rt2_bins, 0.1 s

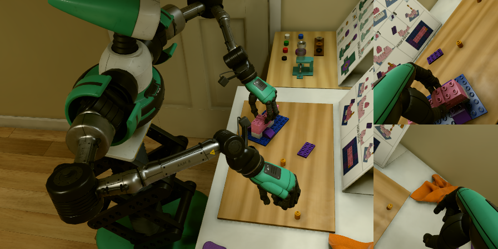R 532 -313 942, 1 0 -100, 100 1 1, 26, tips 15 18 125, 15 75 126, 6 44 74, -10 41 66, -22 39 59. L 442 123 834, -1 -1 -100, -91 41 0, 26, tips 15 -26 124, 23 -67 125, 7 -67 125, -10 -43 56, -22 -42 51. Base. Camera 578 -957 1743, -27 72 -64, 96 24 -14

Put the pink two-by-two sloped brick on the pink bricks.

0 128 128 128 128 128 128 186 128 128 128 128 128 128 128 128 128 128 128 128 128 128 128 128 128 128 128 128 128 225 128 128 128 128 128 128 128 128 128 128 128 128 128 128 128 128 128 128
